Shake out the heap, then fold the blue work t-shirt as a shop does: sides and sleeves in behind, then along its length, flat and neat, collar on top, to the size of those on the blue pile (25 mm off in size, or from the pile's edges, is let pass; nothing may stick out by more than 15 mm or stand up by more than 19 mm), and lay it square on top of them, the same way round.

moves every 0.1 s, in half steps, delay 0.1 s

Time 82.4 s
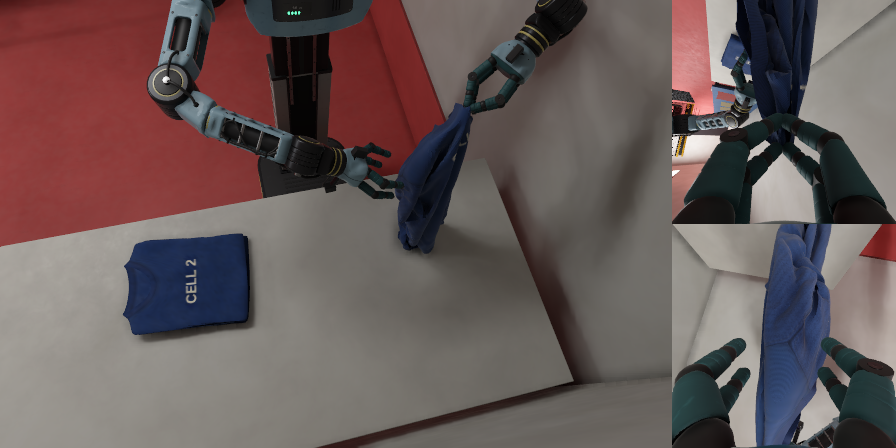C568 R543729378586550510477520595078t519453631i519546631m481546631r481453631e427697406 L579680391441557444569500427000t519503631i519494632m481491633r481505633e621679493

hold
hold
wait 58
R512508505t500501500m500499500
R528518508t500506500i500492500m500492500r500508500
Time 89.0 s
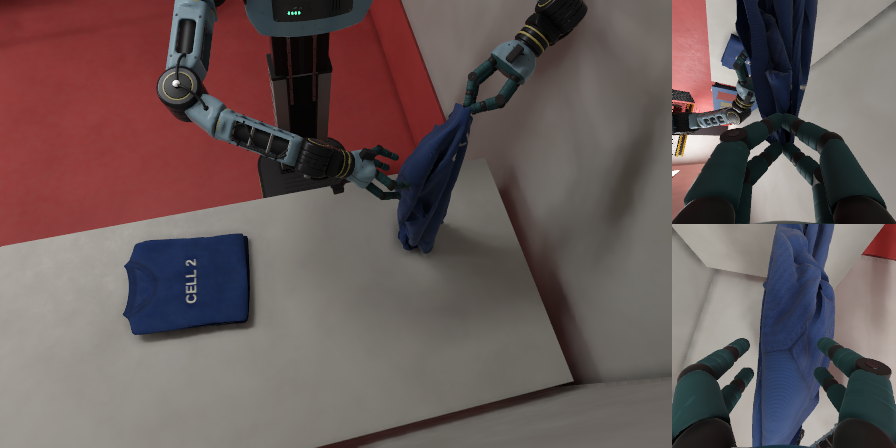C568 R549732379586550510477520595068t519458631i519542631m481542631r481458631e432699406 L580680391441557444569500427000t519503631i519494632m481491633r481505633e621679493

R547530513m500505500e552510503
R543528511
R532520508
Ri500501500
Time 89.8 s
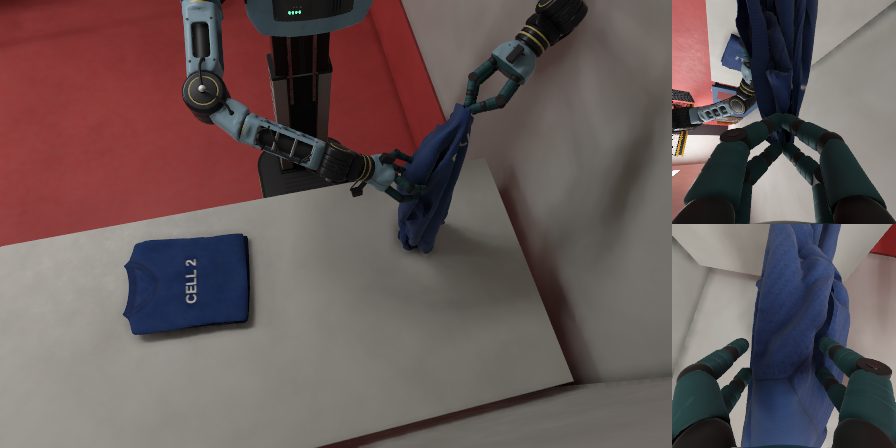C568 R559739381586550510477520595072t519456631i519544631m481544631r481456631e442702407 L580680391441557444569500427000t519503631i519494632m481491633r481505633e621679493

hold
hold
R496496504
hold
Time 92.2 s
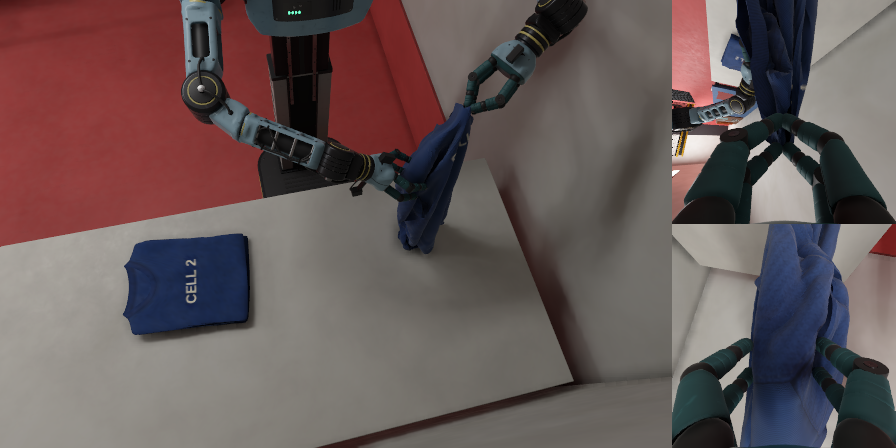C568 R559739381586550510477520595062t519461631i519539631m481540631r481461631e442702407 L580680391441557444569500427000t519503631i519494632m481491633r481505633e621679493

Rt500505500i500495500r500505500
Rt500505500i500495500m500495500r500505500
Rt500505500i500495500m500495500r500505500
Rt500505500i500495500m500495500r500505500
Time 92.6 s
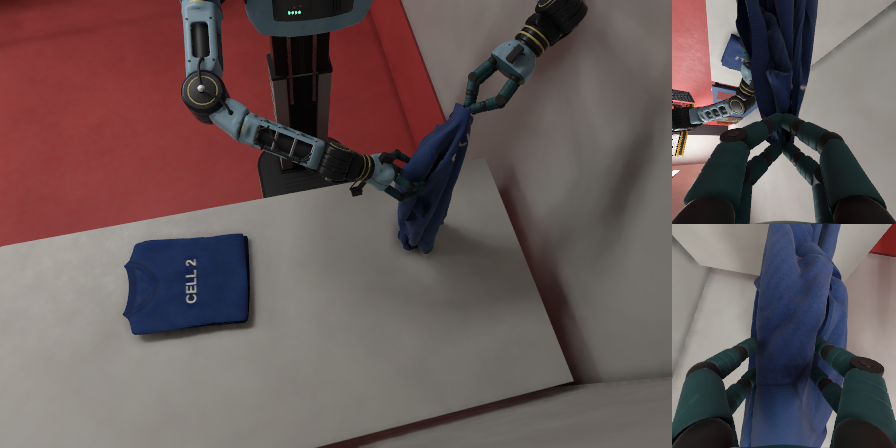C568 R559739381586550510477520595050t519467631i519534631m481535631r481466631e442702407 L580680391441557444569500427000t519503631i519494632m481491633r481505633e621679493

Rt500505500i500495500m500495500r500505500
Rt500505500i500495500m500495500r500505500
Rt500505500i500494500m500495500r500506500
Rt500505500i500494500m500494500r500506500
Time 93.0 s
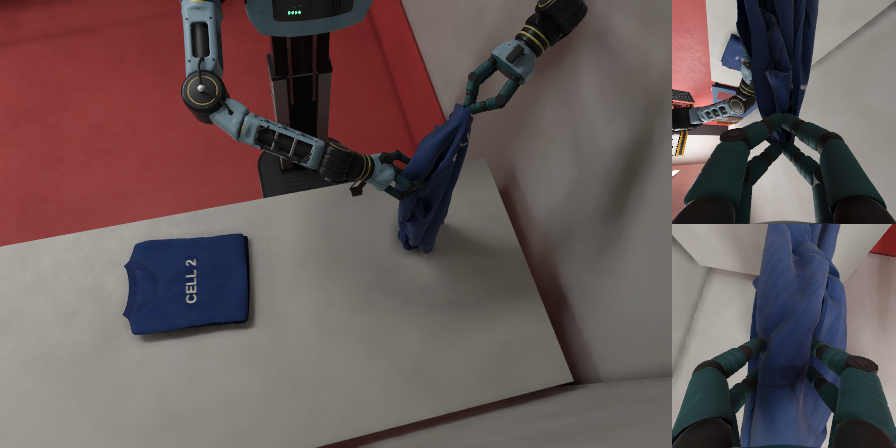C568 R559739381586550510477520595039t519473631i519528631m481530631r481472631e442702407 L580680391441557444569500427000t519503631i519494632m481491633r481505633e621679493

Rt500505500i500494500m500494500r500506500
Rt500505500i500494500m500494500r500506500
Rt500505500i500494500m500494500r500506500
Rt500505500i500494500m500494500r500506500
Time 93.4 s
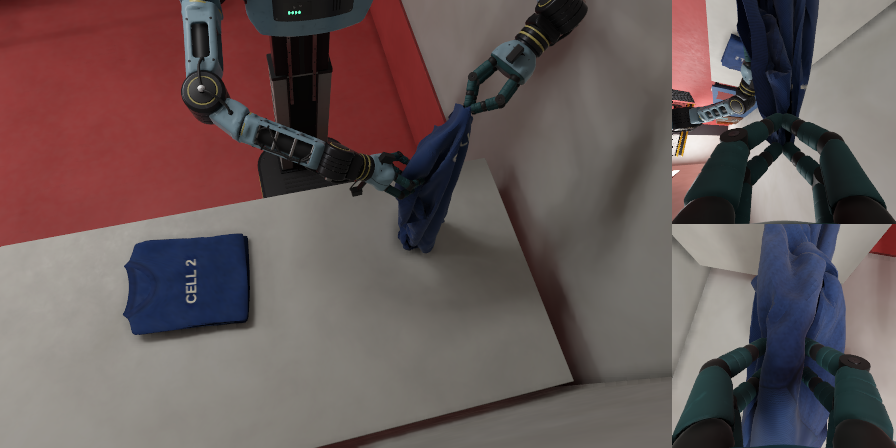C568 R559739381586550510477520595025t519480631i519521631m481523631r481479631e442702407 L580680391441557444569500427000t519503631i519494632m481491633r481505633e621679493

Rt500505500i500494500m500494500r500506500
Rt500505500i500494500m500494500r500506500
Rt500505500i500494500m500494500r500506500
Rt500505500i500494500m500494500r500506500
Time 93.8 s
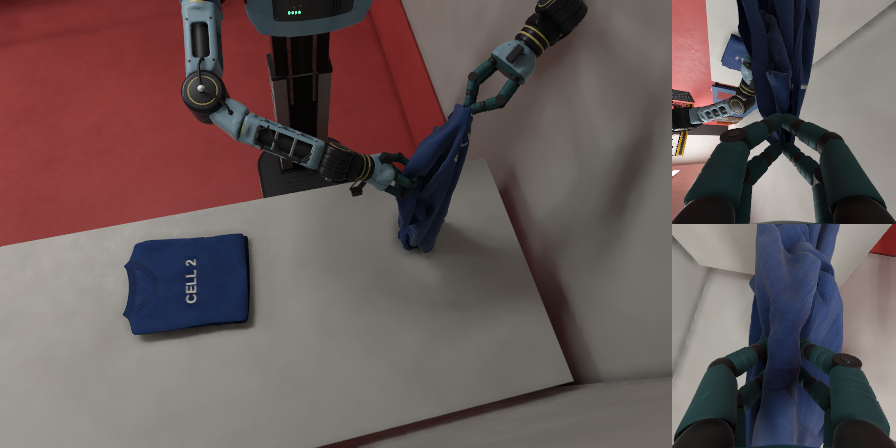C568 R559739381586550510477520595012t519486631i519514631m481517632r481485631e442702407 L580680391441557444569500427000t519503631i519494632m481491633r481505633e621679493

Rt500505500i500494500m500494500r500506500
Rt500505500i500494500m500494500r500506500
Rt500505500i500494500m500494500r500506500
Rt500505500i500494500m500494500r500506500
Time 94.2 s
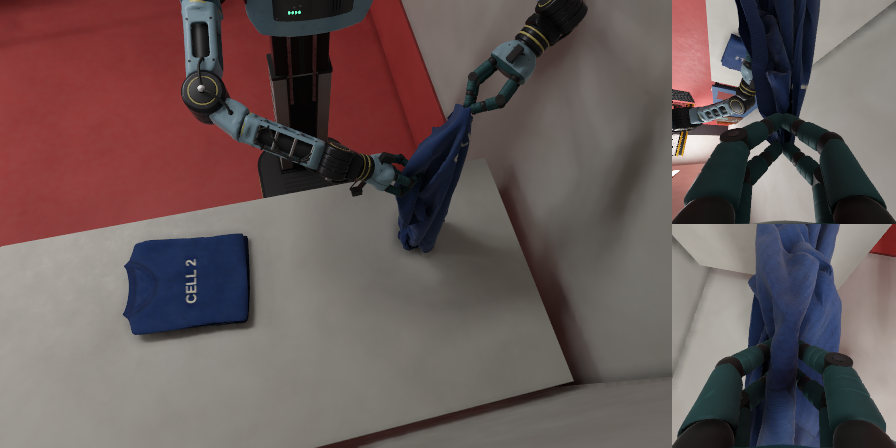C568 R559739381586550510477520595001t519491631i519509632m481510632r481492632e442702407 L580680391441557444569500427000t519503631i519494632m481491633r481505633e621679493

Rt500506499i500492499m500493499r500507499
Rt500502499i500496499m500492499
Rt500504498i500494497m500495498r500505498
Rt500514493i500479489m500480490r500520490
Rt500523488i500467479m500468479r500532479
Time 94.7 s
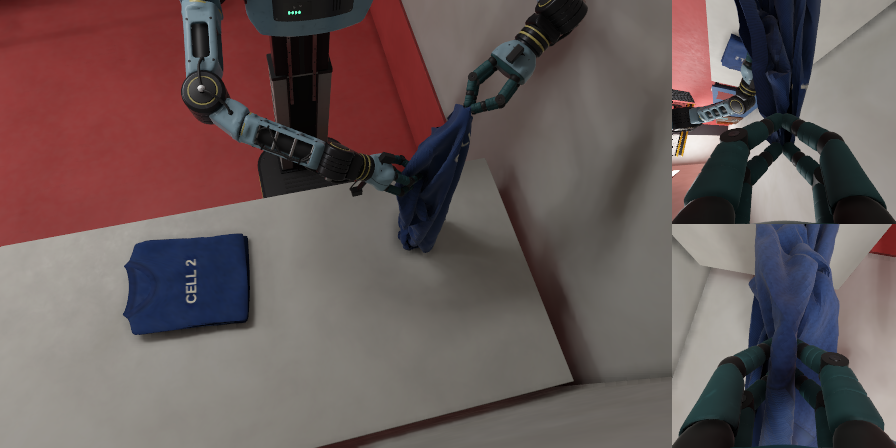C568 R559739381586550510477520595000t519492632i519508633m481508633r481494633e442702407 L580680391441557444569500427000t519503631i519494632m481491633r481505633e621679493

Rt500528482i500460470m500461470r500538470
Rm500462471
Rr500537471
hold
Rt500528483
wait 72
R488470503502508500500 L498490504
R478440505506514500500 L502482504
R470414504510520501500 L504474506
R468402506512522501500e457418487 L504472506498498500500
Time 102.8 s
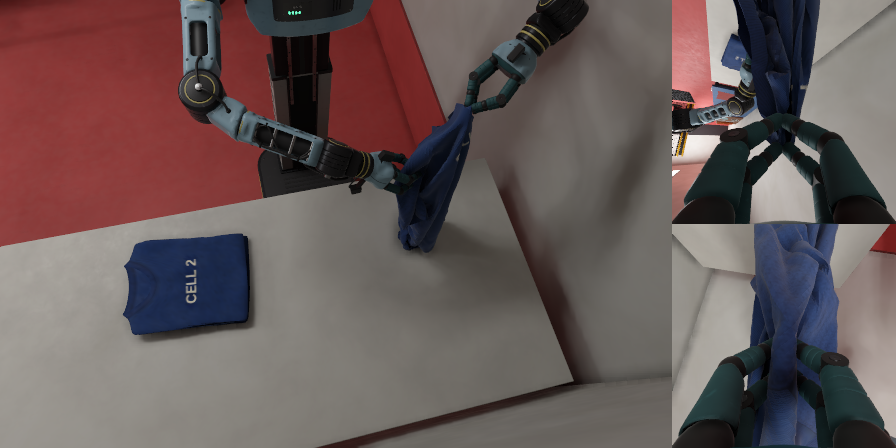C568 R558736381586550508480519596000t519492632i519507633m481507632r481495632e440699406 L580680391441557444569500427000t519503631i519494632m481491633r481505633e621678493

R468400506512522501500 L506470506
R470400506512522503500 L506470506
R470402506514522503500 L508472505500498500500
R468402504514524503500 L506472504
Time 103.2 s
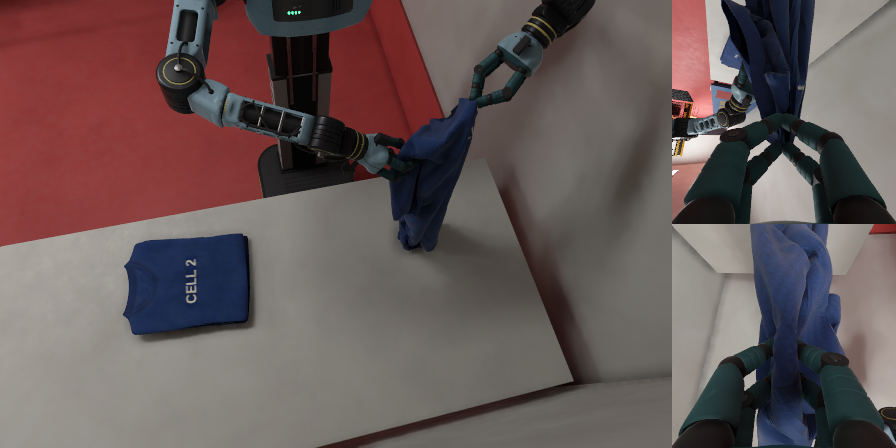C568 R554721381586551500492513599000t519492632i519507633m481508632r481495632e433686404 L581675392441557443569500428000t519503631i519494632m481491633r481505633e620678492

R468400504514524501500e471418510 L506472504500498500500e498488496
R468400504512524501500e473420514 L506470506
R468400506512522501500e477424517 L506470506500498500500
R470400506512522501500e481430519 L506468506
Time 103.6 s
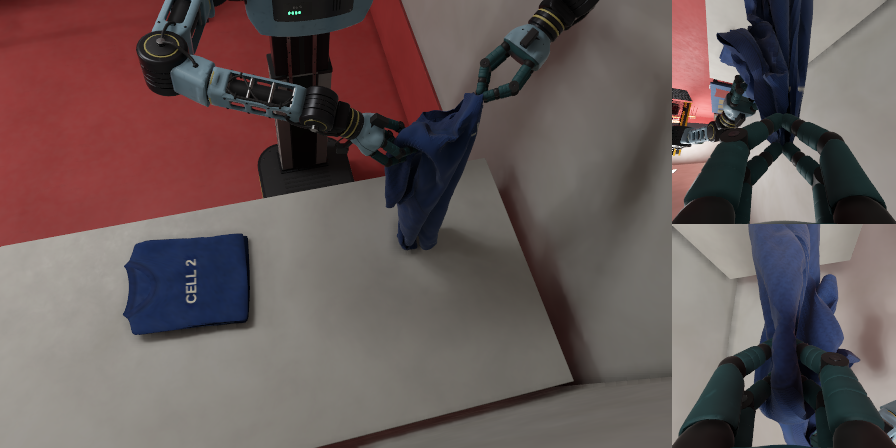C568 R549705381585552493505506600000t518492632i519507633m481507632r481495632e428672406 L583671392441557443570500429000t519503631i519494632m481491633r481505633e620676491

R472400506508520501500 L504464504498496500500
R476400504504518498500 L502462504498496502500
R476400504502518498500 L502458504498494502500
R478400505500518498500e488448523 L502454504498494502500
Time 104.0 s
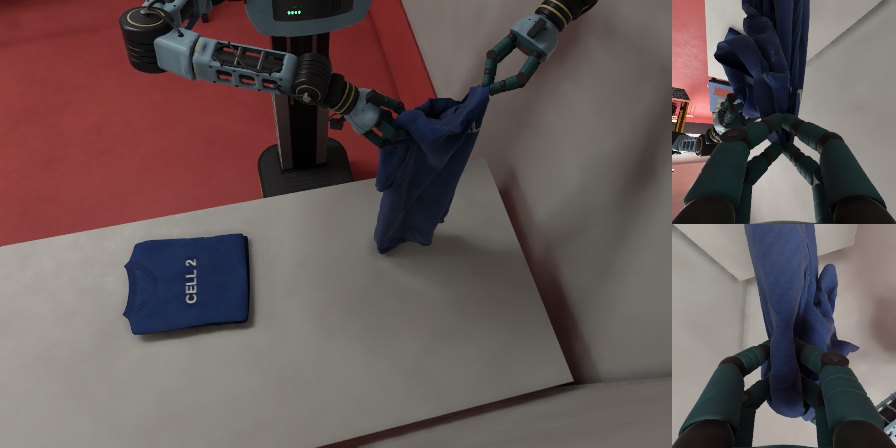C568 R545690381584553485516501599000t518492632i519507633m481507632r481495632e424662409 L584666393442557442571500430000t519503631i519494632m481491633r481505633e620675491

R478400505500516498500e492448526 L500454504498494502500
R478400507500516498500 L500454504498494502500
R478398507500516498500 L500454504496494502500
R478398505500516498500 L500452504
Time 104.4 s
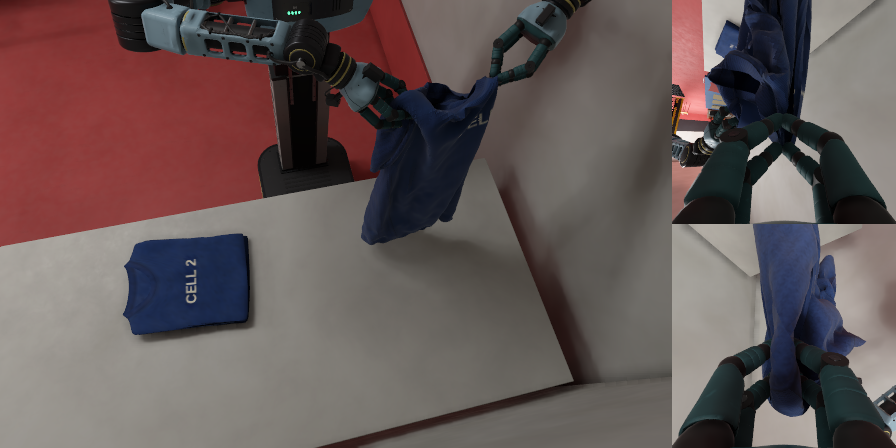C568 R542674381583552478525501597000t518492632i519507633m481507632r481495632e422653413 L585659393443556439573500432000t519503631i519494632m481491633r481505633e619673489

R480398505498516498500e500456526 L500452504496494502500
R480398505498516498500e504456526 L500452504
R480400505498516498500e506456526 L500454504498494502500
R478400507500516498500e508460527 L502454506498494502500
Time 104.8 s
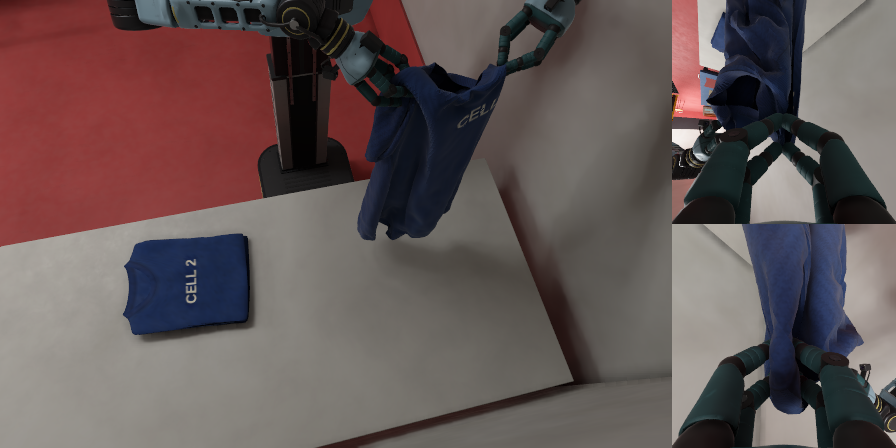C568 R539658381581551471534501594000t518492632i519507633m481507632r481496632e422646417 L585652393445554437575500434000t519503631i519494632m481491633r481505633e619671487

R478398505500518498500 L500454506498494502500
R478404505498516498500 L500456504498494502500
R484430505498512498500 L498466504
hold
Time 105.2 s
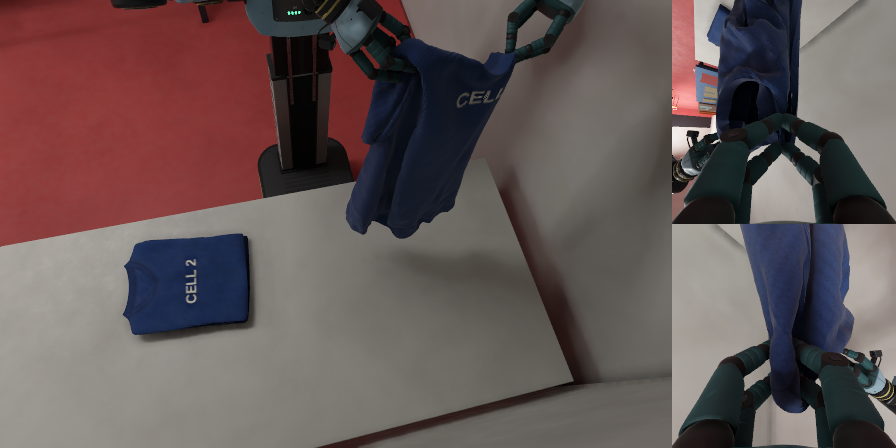C568 R536643382578551464542500591000t518491632i519507632m481507632r481496632e423640421 L586645393446553435577500436000t519503631i519494632m481491633r481505633e618668485

R494482504
R496492502500502498500
R496496502 L498498502
hold
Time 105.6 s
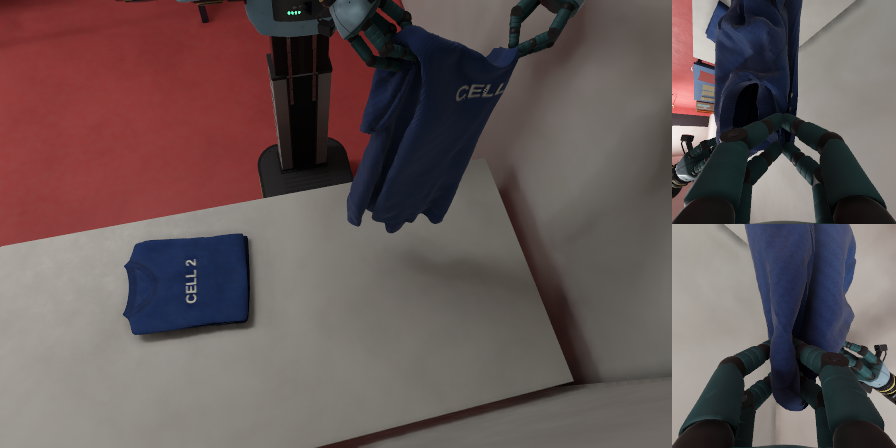C568 R535638382577550461545501590000t518491632i519507632m481507632r481496632e424639423 L586643394447553434578500437000t519503631i519494632m481491633r481505633e617667484

hold
hold
L494498504
R494500504
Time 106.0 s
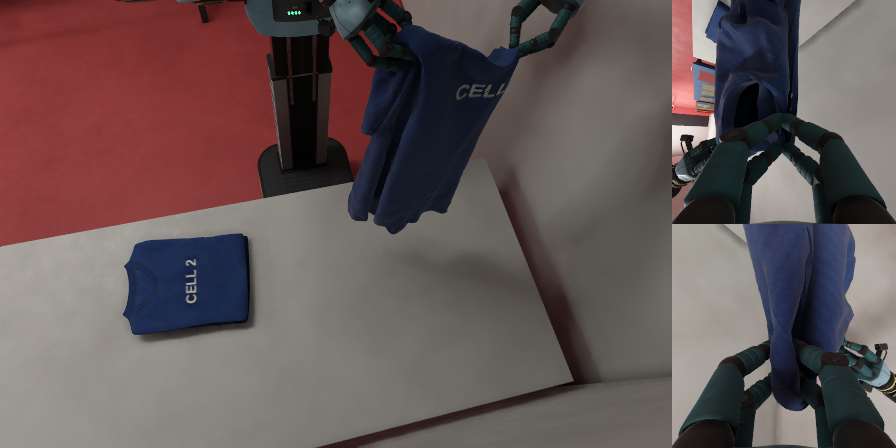C568 R535638382577550461545500589000t518491632i519507632m481507632r481496632e424639423 L587643394447553434578500437000t519503631i519494632m481491633r481505633e617667484

L494498504
hold
hold
hold
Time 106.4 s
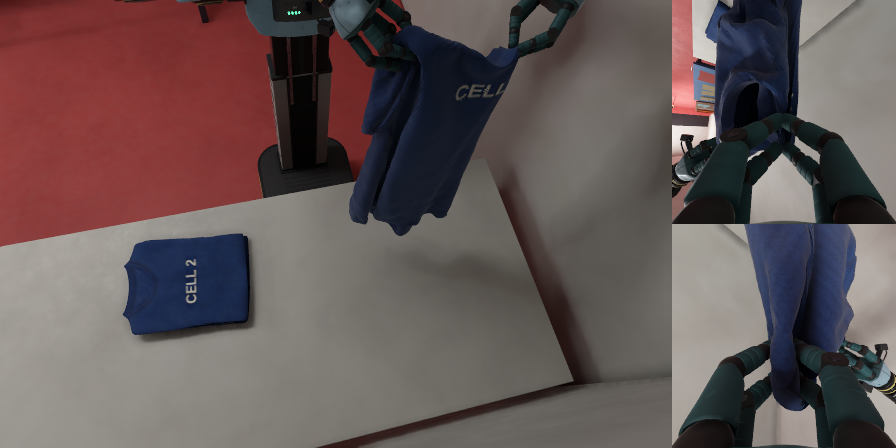C568 R535638382577550461545500589000t518491632i519507632m481507632r481496632e423639423 L586643394447553434578500437000t519503631i519494632m481491633r481505633e617667485

hold
R496498502
hold
hold
